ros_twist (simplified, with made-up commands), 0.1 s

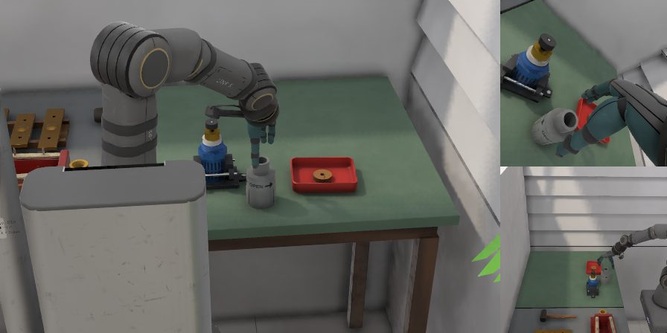R 375 -224 118, 0 0 -100, 94 -35 0, 78, tips 12 -6 105, 20 85 106, 6 85 105. Base. Camera -970 -88 935, 84 -7 -53, -9 -100 -1

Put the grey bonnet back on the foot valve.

twist: {linear: {x: 0.010, y: 0.007, z: -0.144}, angular: {x: 0.00, y: 0.00, z: 0.00}}
gripper: {position: 0.063}
thumb: {thumb_x: 0.001, thumb_y: -0.039, thumb_z: 0.002}
index: {index_x: -0.001, index_y: -0.030, index_z: 0.003}
middle: {middle_x: 0.000, middle_y: 0.000, middle_z: 0.000}
cmd_vel: {linear: {x: 0.000, y: 0.000}, angular: {z: 0.00}}
